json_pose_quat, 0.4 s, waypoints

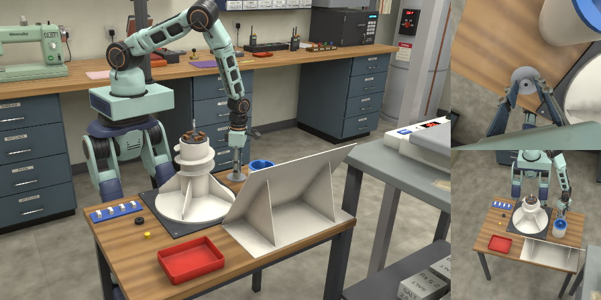R 361 287 25, 1 0 -100, 64 -77 0, 40. Base. Camera 1421 -655 737, -71 58 -40, 63 77 1
{"arm": {"position": [0.361, 0.287, 0.025], "rotation": [0.001, 0.940, 0.341, 0.003], "gripper": 0.040}, "base": [0.000, 0.000, 0.000]}

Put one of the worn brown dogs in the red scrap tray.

{"arm": {"position": [0.364, 0.257, 0.174], "rotation": [0.002, 0.977, 0.212, 0.006]}}
